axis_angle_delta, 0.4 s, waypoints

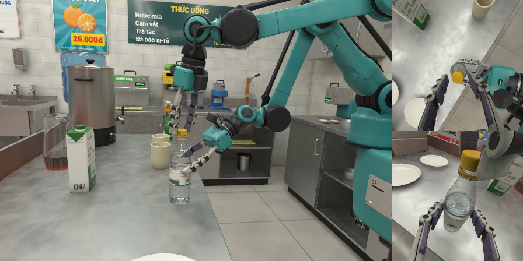R 705 -105 990, 79 32 -53, 37 -93 0, 62. L 712 -101 1109, 14 -15 -98, -74 -68 0, 48. Camera 768 596 1246, -14 -97 -21, -99 13 4

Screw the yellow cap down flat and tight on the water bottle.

right position: 0.0 0.0 0.0; rotation: -0.39 -0.20 -0.90 0.5; gripper: 5.4
left position: 0.1 -0.1 0.0; rotation: 0.76 0.65 0.01 11.5
